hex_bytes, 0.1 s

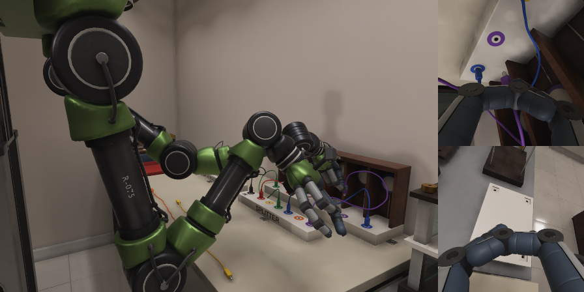R 211 243 487, 32 57 -76, -70 -40 -60, 0, tips 0 -11 146, 12 -22 97, -12 25 146. L 385 299 874, 57 82 -1, 48 -32 82, 0, tips 0 8 144, 12 21 97, -12 -12 143. Base. Camera 419, 0 19 98, 100 0 0

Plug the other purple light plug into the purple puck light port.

800800800800800800FF580080080080080080080080080083B7E0867800800800FFF800800800800800800800800800800800800
